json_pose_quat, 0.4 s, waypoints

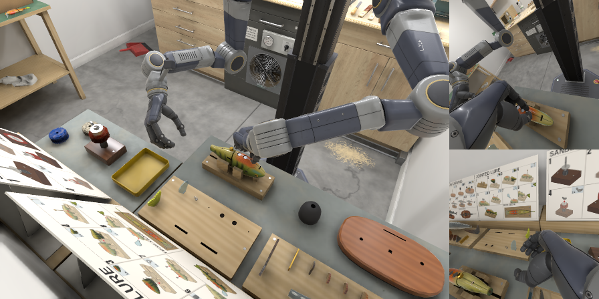R 482 -181 986, 0 75 -67, 100 0 0, 38, tips 15 20 124, 21 73 125, 4 73 125, -13 74 121, -28 76 110. L 414 39 981, -3 -3 -100, 70 71 -5, 0, tips 16 -34 125, 16 -53 126, 7 -45 62, -10 -43 56, -22 -42 51. Base. Camera 878 237 1569, -56 -35 -75, -55 84 2
{"right": {"position": [0.482, -0.181, 0.986], "rotation": [0.289, -0.646, -0.645, -0.289], "gripper": 0.038, "thumb": [0.015, 0.020, 0.124], "index": [0.021, 0.073, 0.125], "middle": [0.004, 0.073, 0.125], "ring": [-0.013, 0.074, 0.121], "little": [-0.028, 0.076, 0.110]}, "left": {"position": [0.414, 0.039, 0.981], "rotation": [0.008, -0.378, -0.925, 0.022], "gripper": 0.000, "thumb": [0.016, -0.034, 0.125], "index": [0.016, -0.053, 0.126], "middle": [0.007, -0.045, 0.062], "ring": [-0.010, -0.043, 0.056], "little": [-0.022, -0.042, 0.051]}, "base": [0.000, 0.000, 0.000]}

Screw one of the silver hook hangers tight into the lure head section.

{"right": {"position": [0.482, -0.180, 0.986], "rotation": [0.288, -0.646, -0.645, -0.289], "ring": [-0.012, 0.073, 0.121]}, "left": {"position": [0.414, 0.041, 0.983], "rotation": [0.001, 0.008, -0.999, 0.035], "gripper": 0.008, "thumb": [0.015, -0.031, 0.125], "index": [0.015, -0.062, 0.126], "middle": [0.007, -0.043, 0.069], "ring": [-0.010, -0.041, 0.065], "little": [-0.021, -0.039, 0.058]}}
